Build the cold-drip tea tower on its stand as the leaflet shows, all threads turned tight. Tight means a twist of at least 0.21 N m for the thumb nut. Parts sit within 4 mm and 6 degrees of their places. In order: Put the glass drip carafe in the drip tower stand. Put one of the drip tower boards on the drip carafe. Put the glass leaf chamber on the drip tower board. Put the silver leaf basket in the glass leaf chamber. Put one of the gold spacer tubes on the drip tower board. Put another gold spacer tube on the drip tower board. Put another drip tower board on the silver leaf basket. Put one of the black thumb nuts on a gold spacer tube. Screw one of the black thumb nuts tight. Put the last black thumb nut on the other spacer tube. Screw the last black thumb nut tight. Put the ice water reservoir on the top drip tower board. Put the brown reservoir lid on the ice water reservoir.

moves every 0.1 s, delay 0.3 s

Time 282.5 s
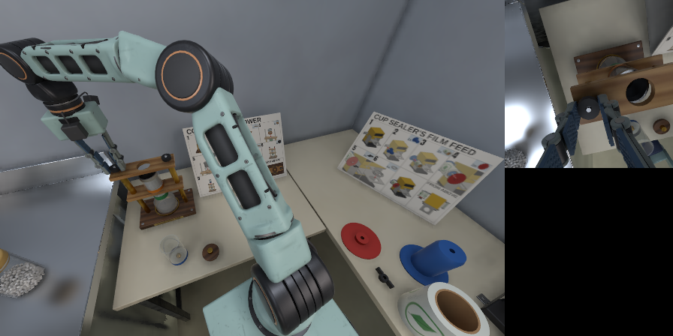C546 R390595350500600500596500527028e476526326

R502500502501555499500
R502500501501555499500
R502500501501556499500
R502500501501556499500
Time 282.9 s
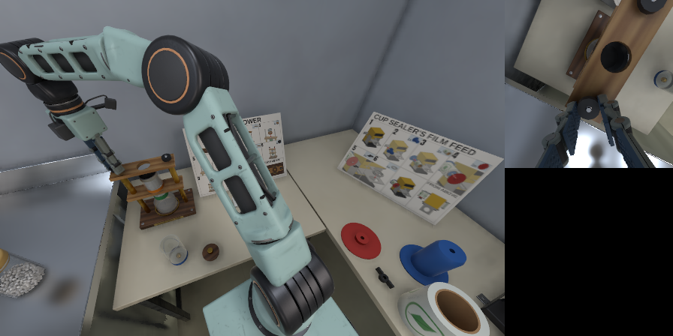C546 R390595350500600499585500447028e474523322

R502500501501556499500
R503500501501555499500
R503500501501556499500e497497493
R503500501501555499500
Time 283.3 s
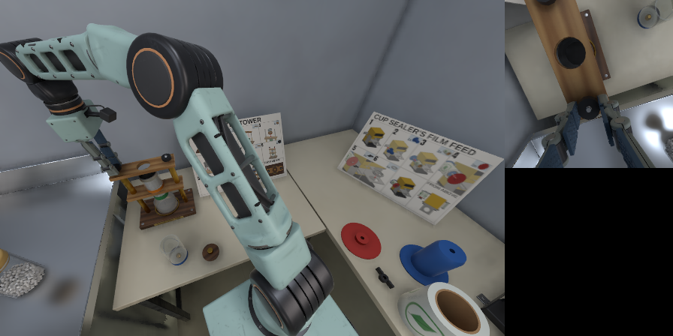C546 R390595350500600499518500402028e472521317

R502500500501555499500
R502500500501555499500
R502500500501556499500
R502500500500556499500
